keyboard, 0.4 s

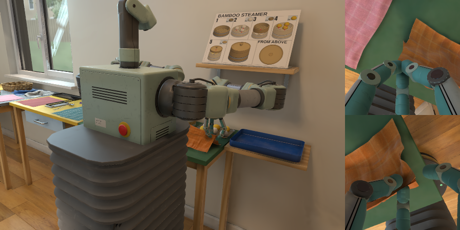R 205 408 1080, 0 100 0, -4 0 -100, 21, tips 0 -8 146, 33 19 145, -8 6 146. L 21 373 1205, 0 100 0, 88 0 47, 0, tips 0 5 147, 3 -4 148, -11 -6 147. Base. Camera 484, 1 28 96, 100 -3 0

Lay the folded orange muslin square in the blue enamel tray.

R> d2 r33 w1 x15 L> r22 z48
